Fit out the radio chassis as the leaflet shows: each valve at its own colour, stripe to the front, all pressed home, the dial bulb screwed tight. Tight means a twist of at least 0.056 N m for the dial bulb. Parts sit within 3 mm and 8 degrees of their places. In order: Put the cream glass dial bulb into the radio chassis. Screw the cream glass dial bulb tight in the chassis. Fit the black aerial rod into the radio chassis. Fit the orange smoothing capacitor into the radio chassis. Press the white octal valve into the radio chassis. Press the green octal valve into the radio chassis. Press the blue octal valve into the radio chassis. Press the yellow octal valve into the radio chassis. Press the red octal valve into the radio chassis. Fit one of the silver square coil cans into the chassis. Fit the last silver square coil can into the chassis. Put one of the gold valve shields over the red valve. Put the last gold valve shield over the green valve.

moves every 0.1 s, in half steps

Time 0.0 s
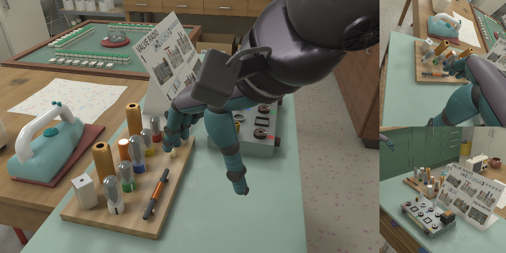C534 R504559320500600500429500570096t515488623i521606624m504606625r487607622l472604602e609476296

R503498500
Rm500498500
Ri498500500m500481499r500489501l500498501
Ri496500500m500456485r500458494l502476507
Ri495500500m502445462r502437467l506446496
Rm502460457r503450448l507439468
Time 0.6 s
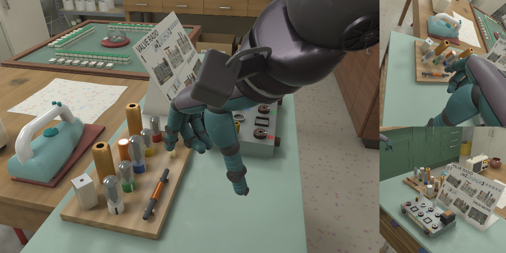C534 R504559320500600500429500570075t515488623i517605624m505552599r489549602l476561605e609476296

Ri498500500m502483470l505462455
Rl501490465
Rm500499494l500501487
Rm500500495r500501495l501500495
Rl501501497 B501500504
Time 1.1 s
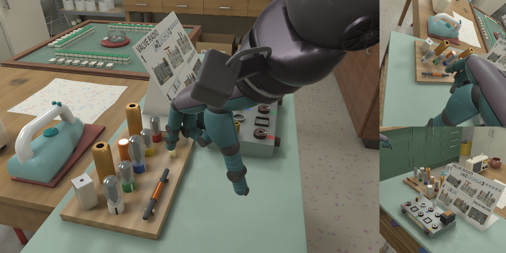C534 R504559320500600500428500570072t515488623i515605624m506543575r490540568l479538562e609476296

Rr500500498l501500498 B505500515
Rr500500499l500500499 B511499529
Rl500500499 B516499543
B520499554
B524499563
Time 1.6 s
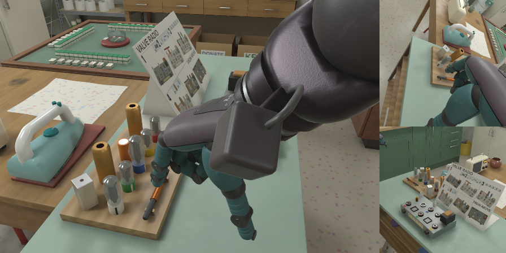C534 R502559301500600500419500559072t515488623i515606624m506544574r490540566l479539560e610476293

B526499569
B527499573
B526499572
B525499569
B523499562
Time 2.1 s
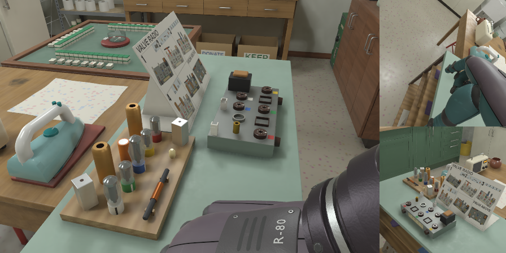C534 R505559270500600500407500537072t515488623i515606624m506544574r490540566l479539560e611477288

B520500553
R502498503 B515500542
B510499529
B505499514
hold
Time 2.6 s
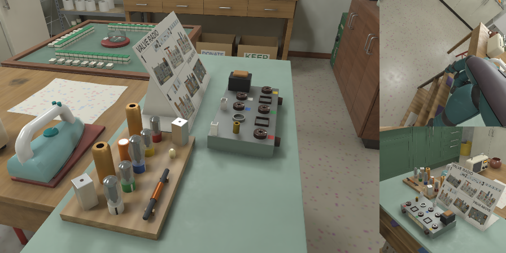C534 R509559253500600500403500524072t515488623i515606624m506544574r490540566l479539560e612476285

hold
hold
hold
R499502522t500508502i500493502
R495506546500498500500t500512501i500489501
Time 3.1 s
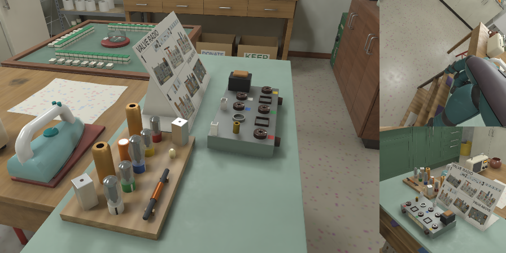C534 R509560255500600500403500524065t515492624i515601625m506544574r490540566l479539560e612476286

R491512581500496500500t500512501i500487501
R488520607500494500500t500511500i500488500
R485524626500494500500t500511500i500488500
R484526633500494500500t500511500i500488500
R484524637500494500500t500511500i500488500
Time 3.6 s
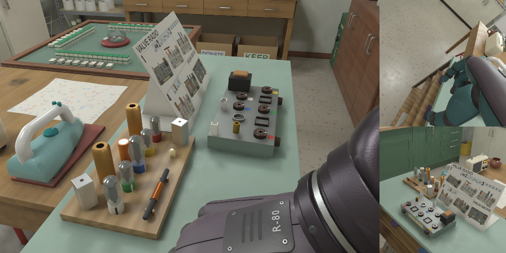C534 R506564277500600500402500520036t515510625i515581625m506544574r490540566l479539560e609470293

R484524637500494500500t500510500i500488500
R485524639500494500500t500509500i500489500
R485526639500494500500t500509500i500495500
R483526640498494501500t500502499i500496499
R482524638498492501500t501516496i502481495m500500498r500500498l500500498
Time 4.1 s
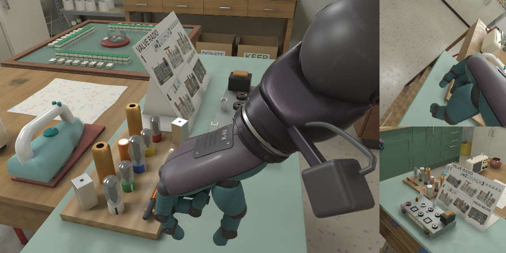C534 R502569304500600500401500516018t515522624i516568625m506543574r490540566l479539560e600464306

R482524638t500504499i500496499m501500500r499500500l500501500
R484524637501494502500t501517496i502486496m500500498r500501498l500500499
R485524639501494502500t499496502i498510503m500500501r500500501l500500501
R485524639501492502500i498509502
R485524639500492500500
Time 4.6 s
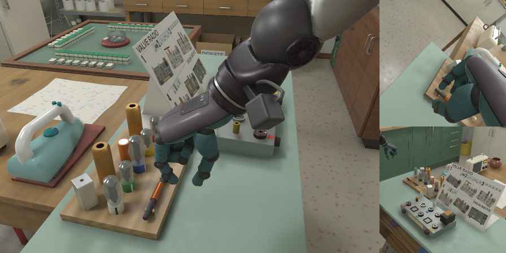C534 R498575332500600500401500511012t515528624i515566625m506543574r490540566l479539559e589460327

R482524638
R482522638498494501500
R483524640498494501500
R483524640498494501500
R484524642500494500500
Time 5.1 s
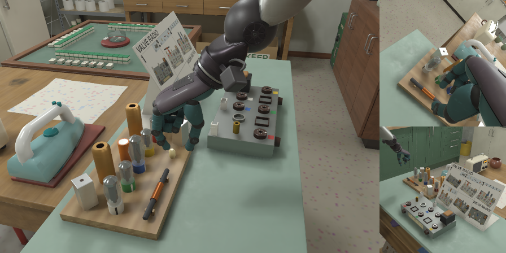C534 R494580359501600500400501507014t515526624i515568625m506543574r490540566l479539560e581462355

R483522640501494502500
R483524640501494502500
R483526640499494503500
R483526640498494501500
R485526635498494501500
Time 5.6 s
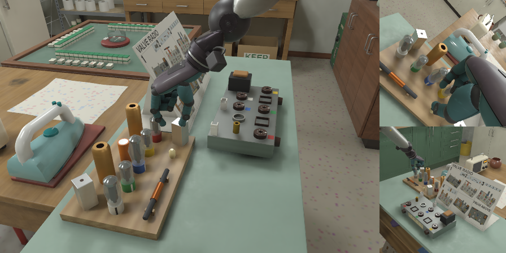C534 R490586387500600500400500502014t515526624i515568625m506543574r490540566l479539560e581471383

R486526623
R492530592501496502500
R495530560501496502500
R498522529
hold
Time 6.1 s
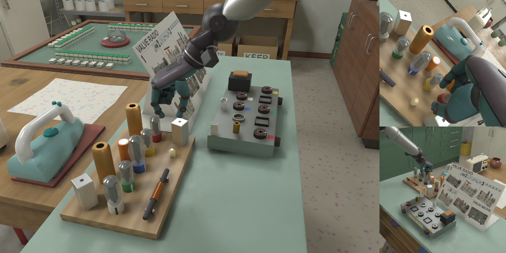C534 R488591402500600500400500499014t515526624i515568625m506543574r490540566l479539560e583481399

R502504504
hold
hold
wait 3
R503498497
hold
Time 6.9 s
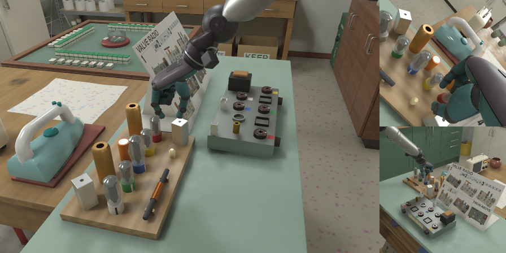C534 R488592402500600500400500499014t515526624i515568625m506543574r490540566l479539560e583482400

hold
R504498498
hold
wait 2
R503518501500502500500
R503542501500506500500
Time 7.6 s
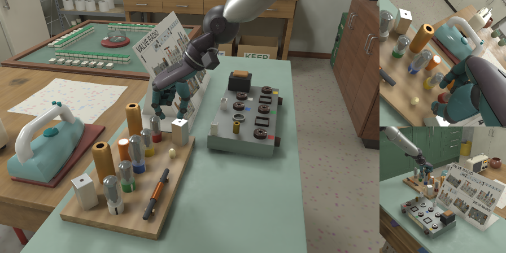C534 R489593402500600500400500500014t515526624i515568625m506543574r490540566l479539560e583482400

R503574501499510498500
R500590500500512500500
R503586501500512500500
R502568499
R503542501500506500500
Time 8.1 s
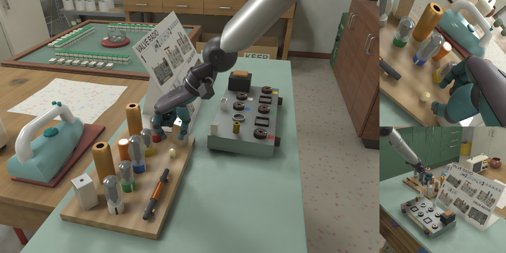C534 R489608402500600500400500506014t515526624i515568625m506543574r490540566l479539560e575490399

hold
hold
hold
hold
R499510494501492502500
R499522487501486502500
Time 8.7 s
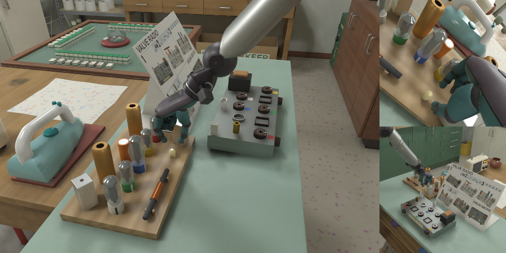C534 R489611402500600500400500507014t515526624i515568625m506543574r490540566l479539560e574492399

R499536487501484502500
R498542490500488500500t500502500
R499542494500492500500t501506499i501496499m500500499r500500499l500500499
R500534496t500501500i500498500m500500501r500501500l501500500
R504522498t500504499i500498500m499500500
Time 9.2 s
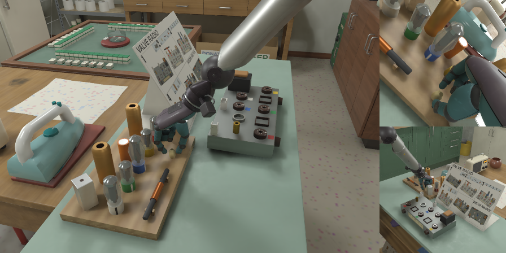C534 R488618400500600500400500499010t515530624i516565625m506543574r490540565l479539559e573499403

Rt501507498i501495499m500500498r500500498l500500498
R503504501t500499500i500501500m500501500r500499500l500500501
Rt500501501i500498501m500500501r500500501l500500501
Rt499498501i499501501l500500501
Rt500505499i500495499m500500499r500501499l500500499
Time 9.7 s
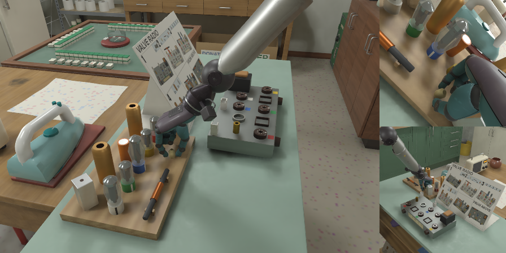C534 R488620400500600500400500499007t515532624i516564626m506543574r490540566l479539560e573500404

Rt500504500i500495500m500500501r499500500l501500500
Rm500500501r500499500l501500500
Rt500501500i500498499m500500501
Rt501505498i501495498m500500497r500500498l500500498
Rt501510496i501491496r500500497
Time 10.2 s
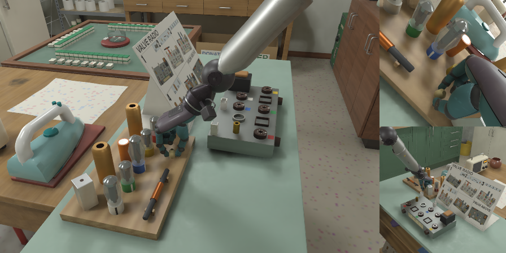C534 R488620400500600500400500499004t515533624i516561625m506544574r490540565l479539559e573500404

Rm500500497r500500497l501500497
Rt501510497i502490497m500500497r500500497
Rm500500497r500500497l501500497
Rm500500497r500500497
Rm500500497r500500497l500500498
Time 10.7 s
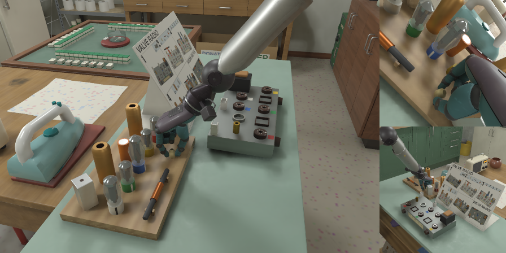C534 R488620401500600500400500499003t515534624i516561625m506544569r490540561l479539555e573501404

Ri501491497m500500497r500501497l500500498
hold
R502488499m500500497l500501498
R502472499m500500497r499501499
R503448501500504500500
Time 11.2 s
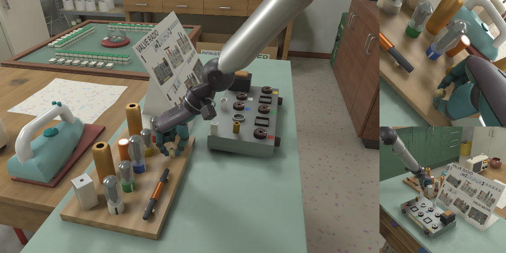C534 R488619401500600500400500499003t515534624i516561625m506544564r490541558l479540552e573499404

R508426503500508500500m500501498r500501499l500501499
R528416509500512500500
R558420521500516500500
R586432533500516500500r499501499l500501500
R606446544500516500500
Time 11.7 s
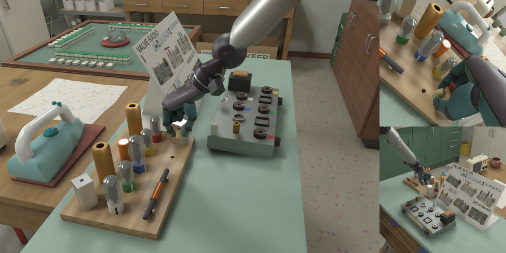C534 R495604403500600500400500507004t515534624i516561625m507545562r490542556l478541551e580485400

R614456546500514500500
R618462547500514500500
R618466547500512500500
R621470548499512498500
R612480543499512498500
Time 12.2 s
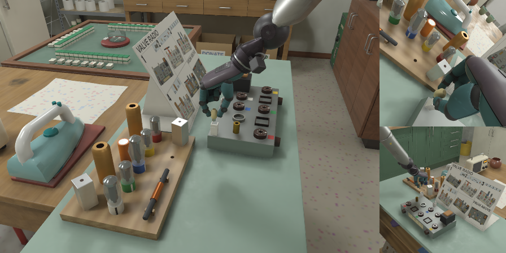C534 R518596413499600500401499516004t515534624i516561625m507545562r489542556l478542551e598474404

R599496538499516498500
R572514526500514500500
R542528516500510500500
R520530506500506500500
hold
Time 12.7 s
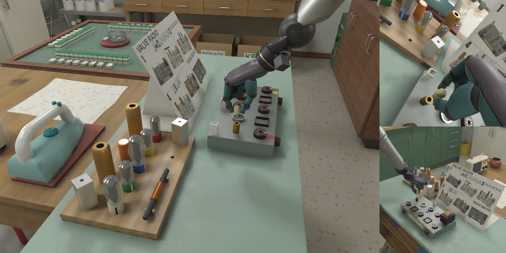C534 R532599418500600500403500524004t515534624i516561625m507545562r489542556l478542551e606473407

hold
R502502499
hold
hold
R503506501
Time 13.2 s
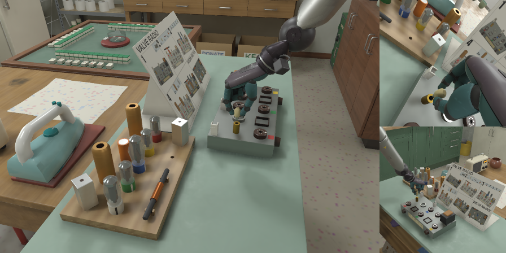C534 R532600418500600500403500525004t515534624i516561625m507545562r489542556l478542551e605473407

R504512500
R504516500
R504514500
R502512499
R502510499
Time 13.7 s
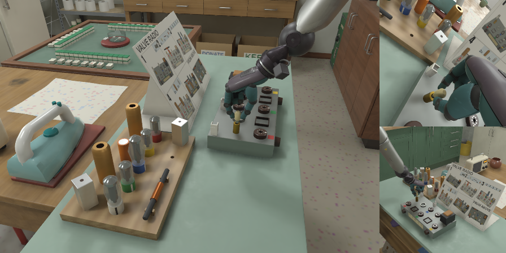C534 R532603419500600500403500525004t515534624i516561625m507545562r489542556l478542551e604475409

R502510499
R502510499
hold
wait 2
Rt501511497i501490497m500500501r500500501
Rt500500499i500500499m500500502l500500501
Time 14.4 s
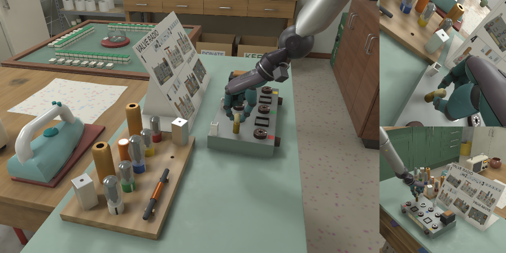C534 R532605419500600500403499525003t515534623i516561625m507545563r489542556l478542551e603476409

Rt500495500i501505500r500499502l500499502
Rt497496500i504504500m500500503r500499502
Rt492499500i508501500r500499502l501499502
Rt488504500i510496500m500500502r500500502l501500502
Rt489506500i509494500m500500502r500500502
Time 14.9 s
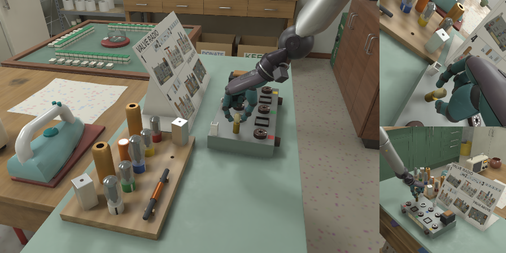C534 R532605419500600500403500525007t507532623i524564625m507545566r490541559l478541554e603476409

Rt496507500i504493500
Rt504509499i498491498r500500501l500500501
Rt509512499i494488497
Rt511507499i495491497m500500501r500500501
hold
